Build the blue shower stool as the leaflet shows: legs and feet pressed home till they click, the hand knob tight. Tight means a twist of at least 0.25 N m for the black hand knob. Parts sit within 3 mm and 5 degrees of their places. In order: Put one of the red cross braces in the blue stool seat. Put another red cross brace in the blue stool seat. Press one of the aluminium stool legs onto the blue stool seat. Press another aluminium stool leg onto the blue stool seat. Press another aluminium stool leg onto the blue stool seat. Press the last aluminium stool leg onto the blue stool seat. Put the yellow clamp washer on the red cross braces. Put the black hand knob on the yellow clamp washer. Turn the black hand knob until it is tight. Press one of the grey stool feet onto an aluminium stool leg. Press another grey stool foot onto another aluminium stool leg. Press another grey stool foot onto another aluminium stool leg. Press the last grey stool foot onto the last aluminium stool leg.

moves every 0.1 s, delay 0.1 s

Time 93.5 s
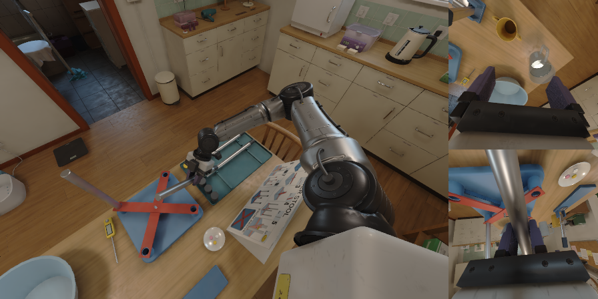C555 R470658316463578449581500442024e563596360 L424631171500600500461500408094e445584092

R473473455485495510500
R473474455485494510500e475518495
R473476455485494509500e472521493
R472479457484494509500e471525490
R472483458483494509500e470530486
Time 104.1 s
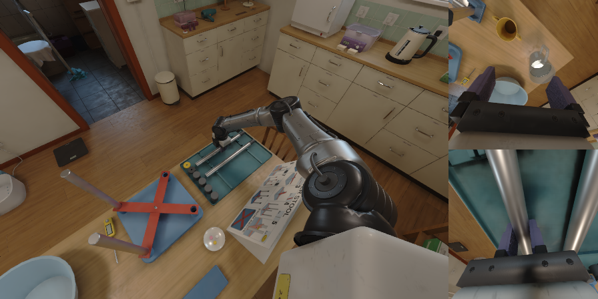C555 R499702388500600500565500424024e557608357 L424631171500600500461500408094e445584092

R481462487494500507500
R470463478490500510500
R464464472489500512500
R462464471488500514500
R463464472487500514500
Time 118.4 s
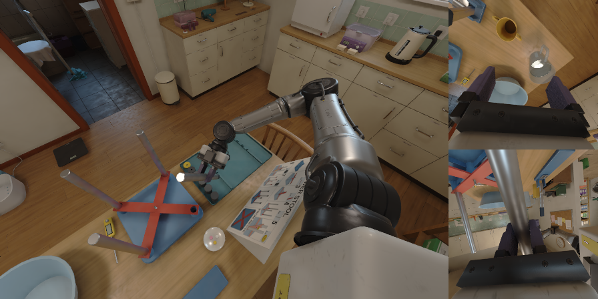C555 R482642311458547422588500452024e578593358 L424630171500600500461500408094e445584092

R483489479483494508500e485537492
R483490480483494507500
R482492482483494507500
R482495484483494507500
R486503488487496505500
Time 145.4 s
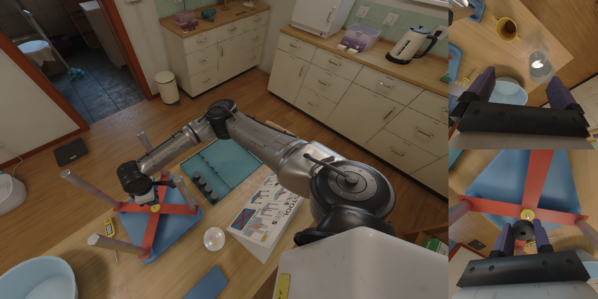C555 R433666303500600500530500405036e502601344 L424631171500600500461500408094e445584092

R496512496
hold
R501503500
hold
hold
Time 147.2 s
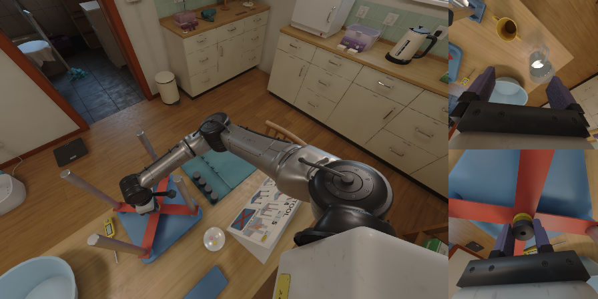C555 R430680300500600500531500405036e498609338 L424631171500600500461500408094e445584092

R500502500500540500500
R500502501500549500500
R500502501500550500500
R500502501500550500500e504507498
R500502501500550500500
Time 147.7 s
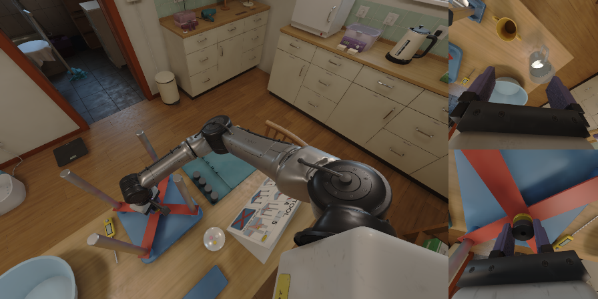C555 R430680300500600500460500408036e499612338 L424630171500600500461500408094e445584092

R500502501500550500500
R500502501500551500500
R500502501500551500500e504509498
R500502501500550500500
R500502501500550500500
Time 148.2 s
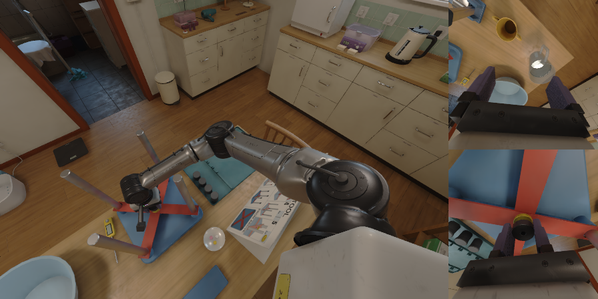C555 R430680300500600500404500474036e501616336 L424631171500600500461500408094e445584092

R500502501500550500500
R501502501500550500500e504509497
R501502501500547500500
R501502501500531500500
hold
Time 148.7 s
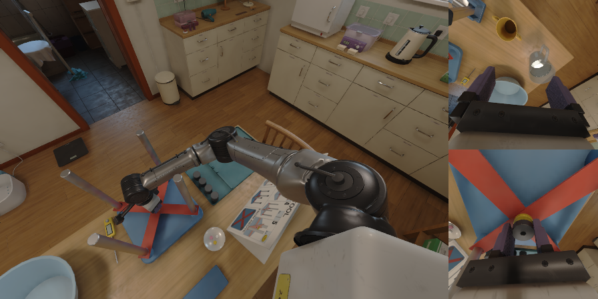C555 R430680300500600500417500555036e503621335 L424631171500600500461500408094e445584092

R501502501500503500500
hold
hold
R500500500
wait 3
R500500500500500500510
hold
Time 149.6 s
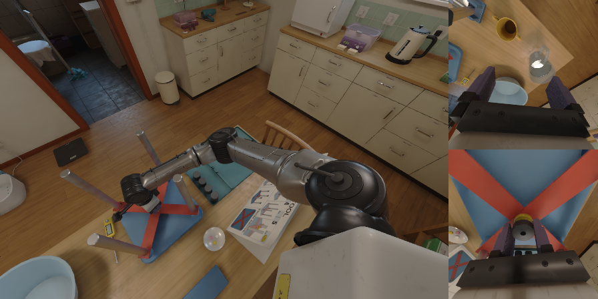C555 R430680300500600500419500559036e504622334 L424631171500600500461500408094e445584092

hold
hold
R500500500500498500500
R500501500500482500500
R500502501500461500500
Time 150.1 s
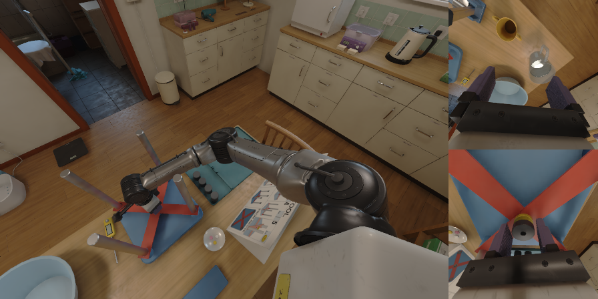C555 R430680300500600500417500556046e504622334 L424631171500600500461500408094e445584092

R500501501500448500500
R500500501500445500500e495487505
R500500500500445500500
R500500500500444500500
R501500500500444500500
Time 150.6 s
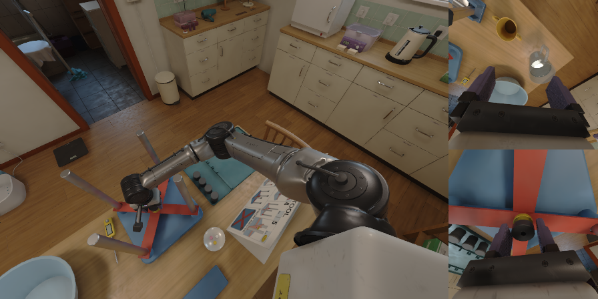C555 R430681301500600500406500467046e502617336 L424631171500600500461500408094e445584092

R500500500500444500500e495488504
R500500500500445500500
R499500500500445500500
R501500500500445499500
R500500500500445500500e495489502
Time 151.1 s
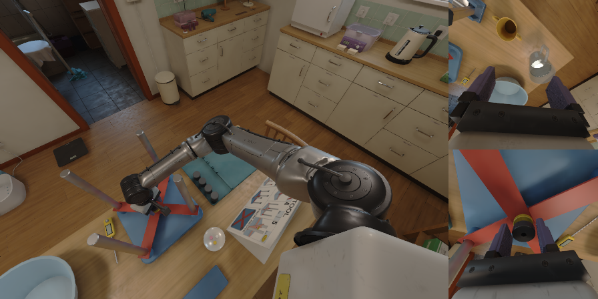C555 R430680300500600500478500403046e500612338 L424630171500600500461500408094e445584092

R500500500500444500500
R500499500500444500500
R500500500500445500500
R500500500500445500500
R500500500500444500500e494490500
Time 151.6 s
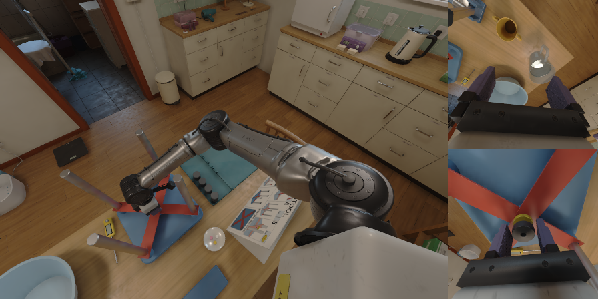C555 R430680301500600500570500429046e498607339 L424630171500600500461500408094e445584092

R500500500500445500500
R499500500500445500500
R500500500500445500500
R500499500500444500500
R500500500500444500500e495491500
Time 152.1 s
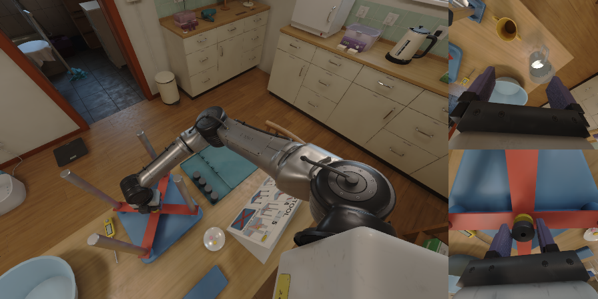C555 R430681300500600500598500521046e496604339 L424631171500600500461500408094e445584092

R500500500500445500500
R500500500500444500500
R500500500500444500500
R500500499500446500500e496493499
R500500499500463500500
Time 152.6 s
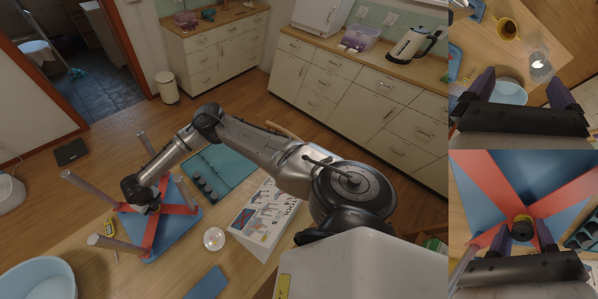C555 R430681300500600500534500594046e494600339 L424630171500600500461500408094e445584092

R500500500500484500500
hold
R500500500500500500481
hold
hold
hold
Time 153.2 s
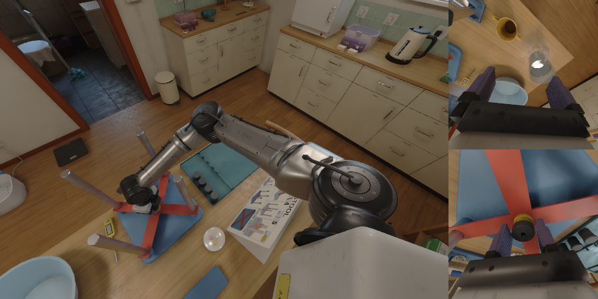C555 R430681300500600500511500599046e493599339 L424631171500600500461500408094e445584092

hold
hold
hold
hold
R500500500500522500500
R500500500500545500500
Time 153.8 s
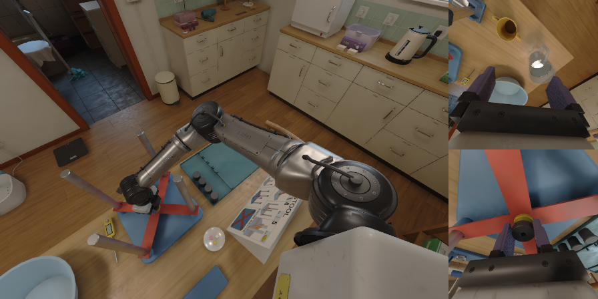C555 R430681300500600500522500598036e493599339 L424631171500600500461500408094e445584092

R500500500500555500500e502505500
R500500500500555500500
R500500500500556500500
R500500500500556500500
R500500500500556500500e503506500
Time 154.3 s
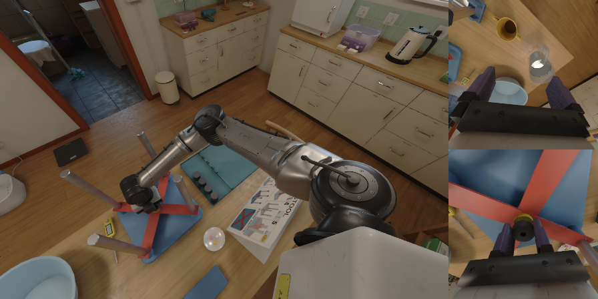C555 R430681300500600500590500543036e495602339 L424631171500600500461500408094e445584092

R500500500500556500500
R500500500500556500500
R500500500500555500500
R500500500500556500500e502506499
R500500500500556500500
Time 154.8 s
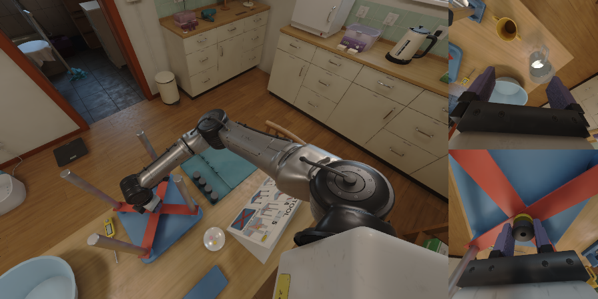C555 R430681300500600500585500447036e497606338 L424631171500600500461500408094e445584092

R500500500500556500500
R500500500500555500500
R500500500500555500500e503507499
R500500500500555500500
R500500500500556500500
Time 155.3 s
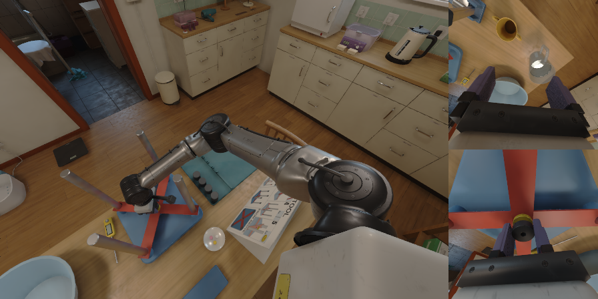C555 R430681300500600500501500400036e498610338 L424631171500600500461500408094e445584092

R500500500500556500500
R500500500500556500500e504507498
R500500500500556500500
R500500500500555500500
R500500500500555500500
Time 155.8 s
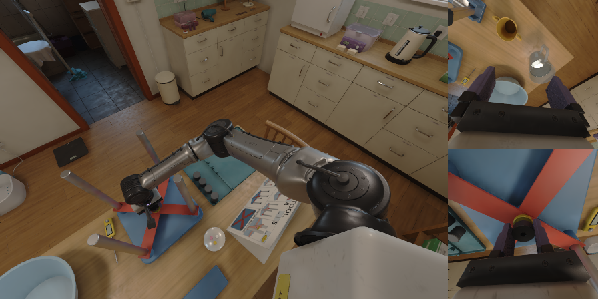C555 R430681300500600500416500446036e501615337 L424631171500600500461500408094e445584092

R500500500500556500500e504509498
R500500500500556500500
R500500500500556500500
R500500500500552500500
R500500500500533500500
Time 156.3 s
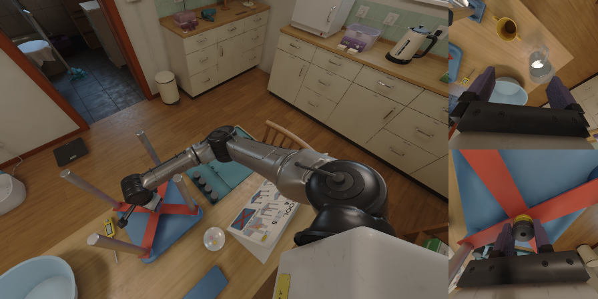C555 R430681300500600500409500542036e503620335 L424630171500600500461500408094e445584092

R500500500500512500500
R500500500500502500500
hold
R500500500500500500510
hold
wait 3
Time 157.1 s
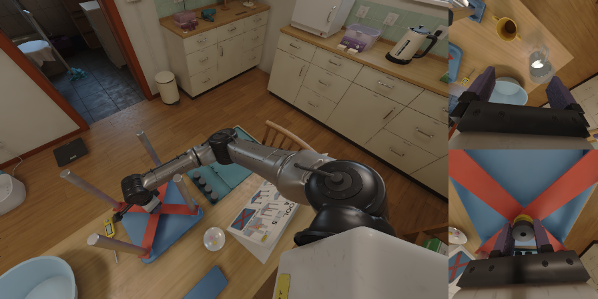C555 R430681300500600500419500559036e504622334 L424630171500600500461500408094e445584092

hold
R500500500500496500500e499496502
R500500500500478500500e497491504
R500500501500458500500
R500500500500447500500
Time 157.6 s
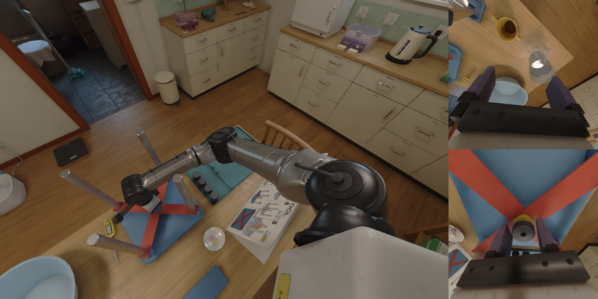C555 R430681300500600500413500549046e503621335 L424630171500600500461500408094e445584092

R500500500500445500500
R500500500500444500500
R500499500500444500500e495487504
R500499500500445500500
R500500500500445500500
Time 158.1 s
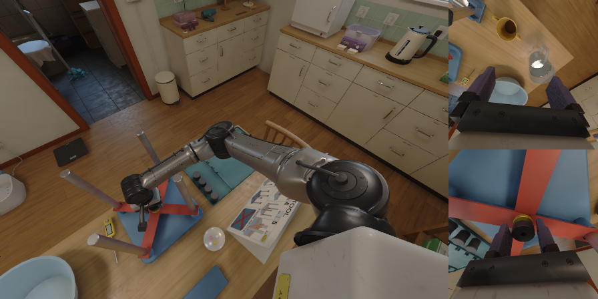C555 R430681300500600500411500454046e501616337 L424631171500600500461500408094e445584092

R500501500500445499500
R500500500500444499500e494489502
R500499500500444500500
R500499500500444500500
R501500500500445500500
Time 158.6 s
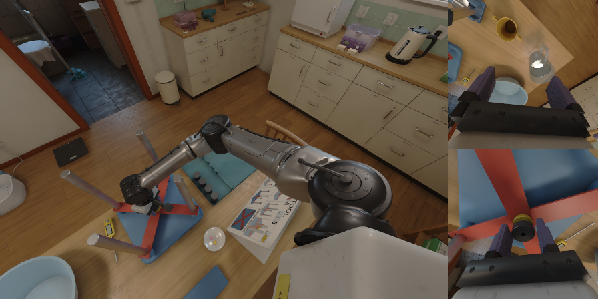C555 R430681300500600500492500400046e499611338 L424631171500600500461500408094e445584092

R500500500500445500500e495490501
R500500501500445500500
R499500500500444500500
R500500500500444500500
R500500500500444500500e495491501
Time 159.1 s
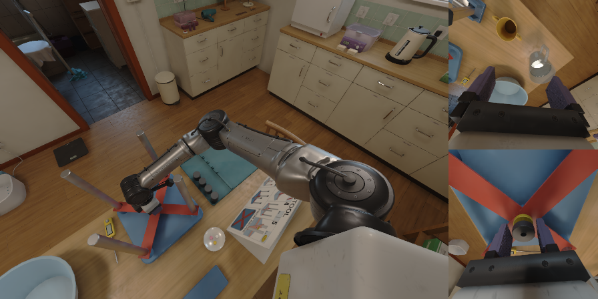C555 R430681300500600500580500440046e497607338 L424631171500600500461500408094e445584092

R500500500500445500500
R500500500500445500500
R500500500500445500500
R500500500500444500500e494491499
R500500500500445500500
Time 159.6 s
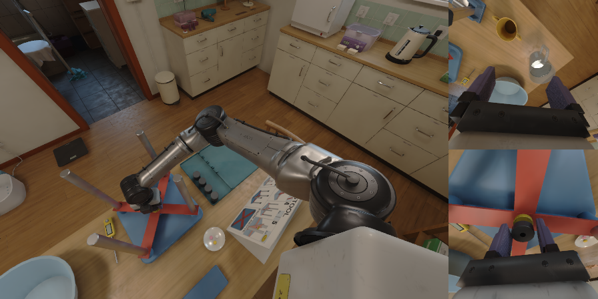C555 R430681300500600500590500544046e495601339 L424630171500600500461500408094e445584092

R499499500500445500500
R500500499500445500500
R500500500500448500500
R500500500500466500500
hold
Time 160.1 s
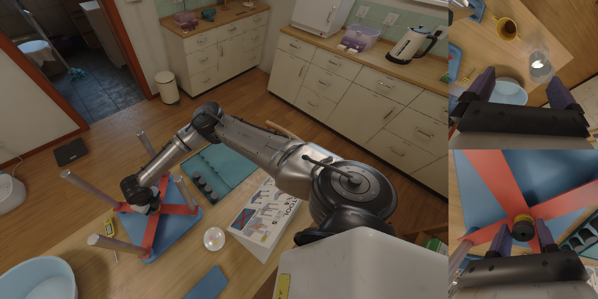C555 R430681300500600500522500597046e493599339 L424631171500600500461500408094e445584092

hold
R500500500500500500481
hold
hold
hold
hold
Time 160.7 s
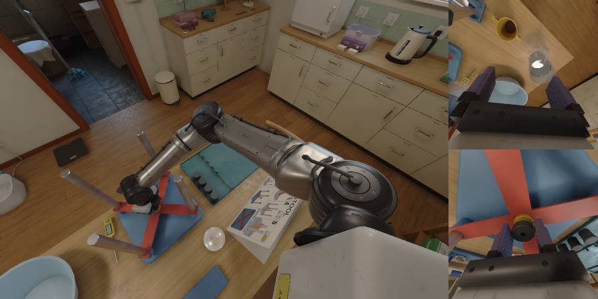C555 R430681300500600500511500599037e493599339 L424631171500600500461500408094e445584092

hold
hold
hold
R500500500500523500500e500499500
R500500500500545500500
R500500500500555500500
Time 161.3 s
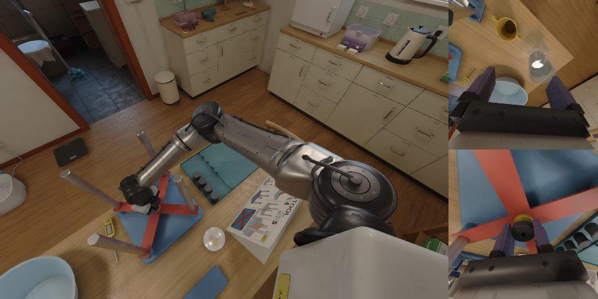C555 R430681300500600500531500595036e493599339 L424631171500600500461500408094e445584092

R500500500500555500500
R500500500500555500500e502505500
R500500500500556500500
R500500500500556500500
R500500500500556500500
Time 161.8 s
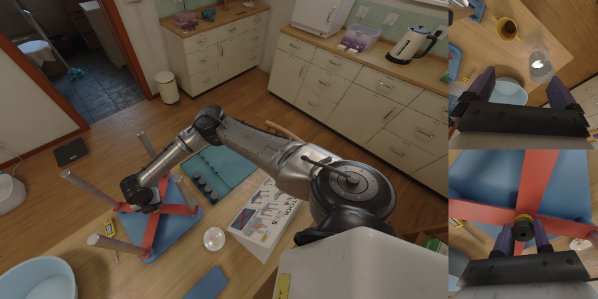C555 R430681300500600500597500524036e495602339 L424631171500600500461500408094e445584092

R500500500500556500500e503506500
R500500500500555500500
R500500500500555500500
R500500500500556500500
R500500500500556500500e503506499
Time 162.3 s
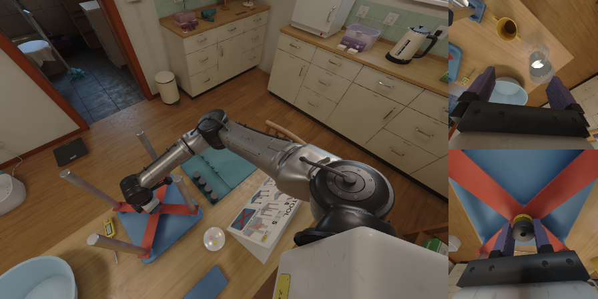C555 R430681300500600500573500431036e497606338 L424630171500600500461500408094e445584092

R500500500500556500500
R500500500500555500500
R500500500500555500500
R500500500500556500500e504508499
R500500500500556500500
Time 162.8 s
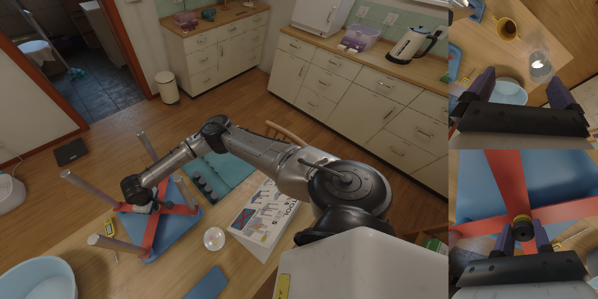C555 R430681300500600500481500402036e499611338 L424631171500600500461500408094e445584092

R500500500500555500500
R500500500500555500500e504508498
R500500500500555500500
R500500500500556500500
R500500500500556500500
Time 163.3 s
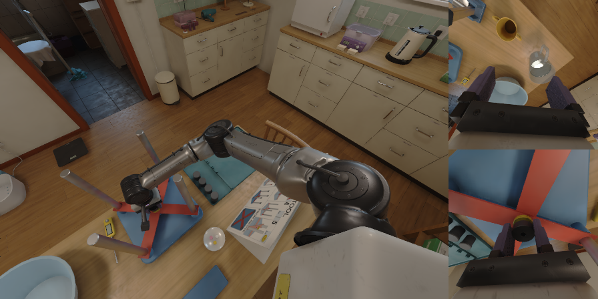C555 R430681300500600500407500464036e501615337 L424630171500600500461500408094e445584092

R500500500500556500500e504509497
R500500500500555500500
R500500500500552500500
R500500500500533500500
R500500500500513500500
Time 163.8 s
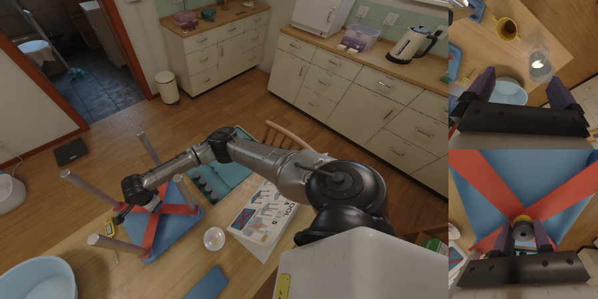C555 R430681300500600500417500556036e503621335 L424630171500600500461500408094e445584092

hold
hold
R500500500500500500510
hold
hold
hold
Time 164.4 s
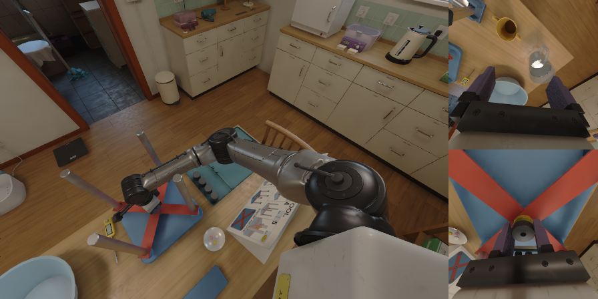C555 R430681300500600500420500559041e504622334 L424630171500600500461500408094e445584092

R500500500500496500500
R500500500500477500500
R500500500500457500500e496489505
R500500500500447500500
R500499501500445500500
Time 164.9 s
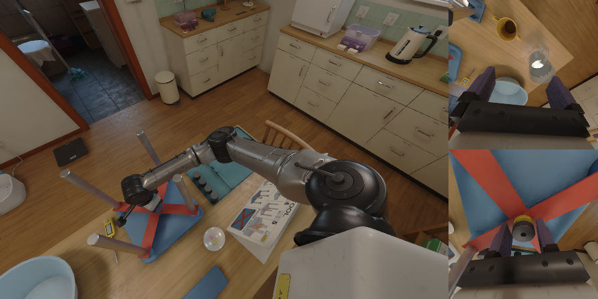C555 R430681300500600500405500531046e503620335 L424630171500600500461500408094e445584092

R500500500500444500500
R500500500500444500500e495487504
R500500500500445500500
R500499501500445500500
R501500500500445500500
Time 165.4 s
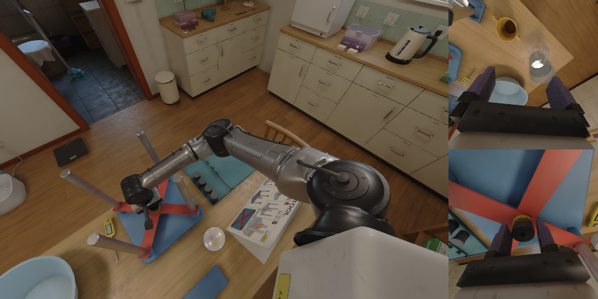C555 R430681300500600500423500437046e500614337 L424630171500600500461500408094e445584092

R500500500500445500500e495489502
R500500500500445499500
R499499500500445500500
R500500500500444500500
R500500500500444500500
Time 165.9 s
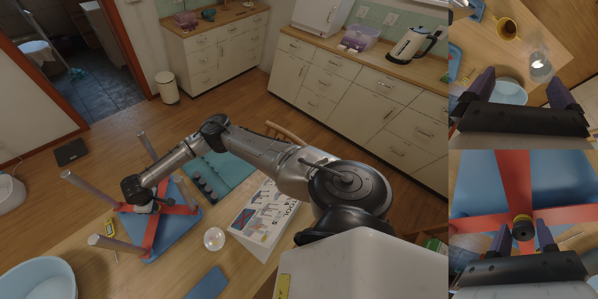C555 R430681300500600500511500401046e498610338 L424631171500600500461500408094e445584092

R500500500500444500500e495490501
R500500500500444500500
R500500500500445500500
R500500500500445500500
R500500500500445500500e496491501
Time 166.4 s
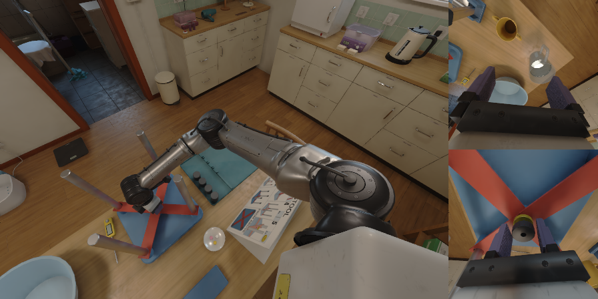C555 R430681300500600500594500466046e496605338 L424631171500600500461500408094e445584092

R500500500500444500500
R500500500500444500500
R500500499500445500500
R500500500500445500500e496491500
R500499500500445500500
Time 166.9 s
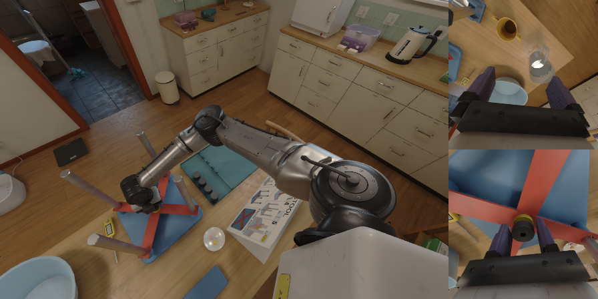C555 R430681300500600500579500561046e494601339 L424631171500600500461500408094e445584092

R499499500500444500500
R500500500500448500500
R500500500500467500500
R500500501500488500500
R500500500500498500500
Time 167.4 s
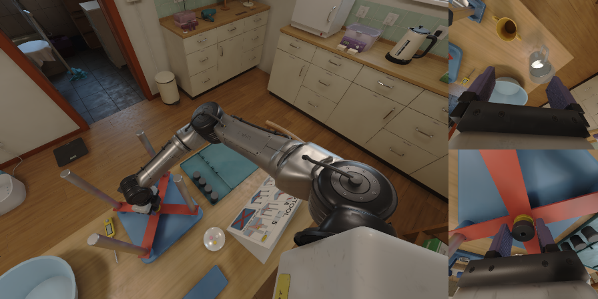C555 R430681300500600500513500599046e493599338 L424631171500600500461500408094e445584092

R500500500500500500481
hold
hold
hold
hold
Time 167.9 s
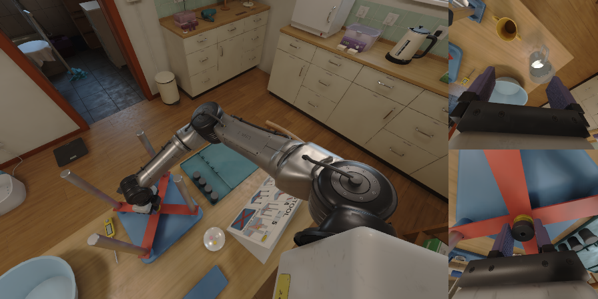C555 R430681300500600500511500599037e493599338 L424631171500600500461500408094e445584092

hold
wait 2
R500500500500522500500e500500500
R500500500500545500500
R500500500500555500500
R500500500500555500500
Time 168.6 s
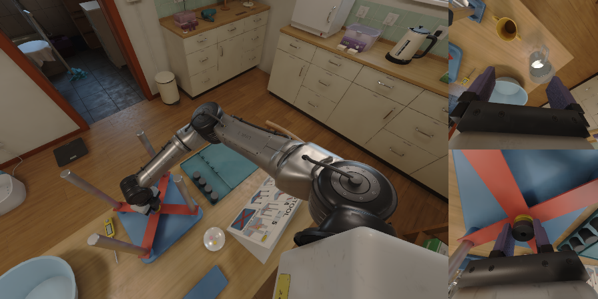C555 R430681300500600500541500591036e493600338 L424631171500600500461500408094e445584092

R500500500500556500500e502505500
R500500500500556500500
R500500500500555500500
R500500500500555500500
R500500500500556500500e503505500
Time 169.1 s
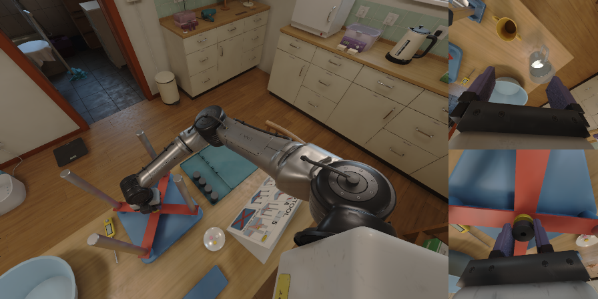C555 R430681300500600500599500515036e495603339 L424631171500600500461500408094e445584092

R500500500500553500500
R500500500500541500500
R500500500500527500500
R500500500500520500500
R500500500500518500500
